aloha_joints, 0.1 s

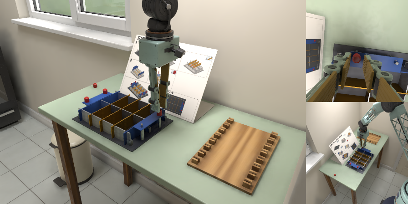R joints 24 41 102 0 36 67, 743 -310 108, 0 0 -100, -100 0 0, 29. Torso joints 150. Base. Camera 106 -791 542, 69 55 -47, 62 -78 -1
[0.411, 0.718, 1.787, 0.002, 0.635, 1.163, 0.17, 0.150, 0.000, 0.000, 0.000]

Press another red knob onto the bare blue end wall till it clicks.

[0.410, 0.719, 1.786, 0.003, 0.637, 1.163, 0.17, 0.150, 0.000, 0.000, 0.000]
